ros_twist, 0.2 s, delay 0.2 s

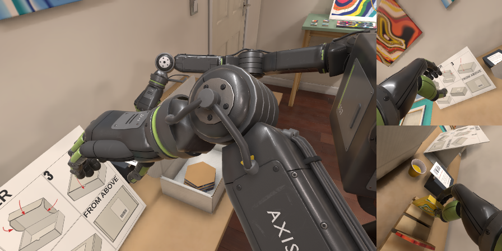R 667 -102 96, 20 -4 -98, 16 99 -1, 11, tips 15 34 124, 23 60 125, 5 60 125, -10 40 59, -21 40 53. L 471 327 353, 38 0 -93, -93 1 -38, 40, tips 15 -19 124, 21 -74 125, 4 -75 126, -12 -75 122, -28 -77 109. Base. Camera 273 529 614, 29 -75 -60, -94 -33 -5

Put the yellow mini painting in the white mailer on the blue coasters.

right_twist: {linear: {x: -0.013, y: -0.036, z: 0.210}, angular: {x: 0.00, y: 0.00, z: 0.00}}
right_gripper: {position: 0.000}
right_thumb: {thumb_x: 0.000, thumb_y: 0.000, thumb_z: 0.000}
right_index: {index_x: 0.000, index_y: 0.000, index_z: 0.000}
right_middle: {middle_x: 0.000, middle_y: 0.000, middle_z: 0.000}
right_ring: {ring_x: 0.000, ring_y: 0.004, ring_z: -0.005}
right_little: {little_x: 0.000, little_y: 0.000, little_z: 0.000}
left_twist: {linear: {x: 0.000, y: 0.000, z: 0.000}, angular: {x: 0.00, y: 0.00, z: 0.00}}
left_gripper: {position: 0.041}
left_thumb: {thumb_x: 0.000, thumb_y: 0.000, thumb_z: 0.000}
left_index: {index_x: 0.000, index_y: 0.000, index_z: 0.000}
left_middle: {middle_x: 0.000, middle_y: 0.000, middle_z: 0.000}
left_ring: {ring_x: 0.000, ring_y: 0.000, ring_z: 0.000}
left_little: {little_x: 0.000, little_y: 0.000, little_z: 0.000}
cmd_vel: {linear: {x: 0.000, y: 0.000}, angular: {z: 0.00}}
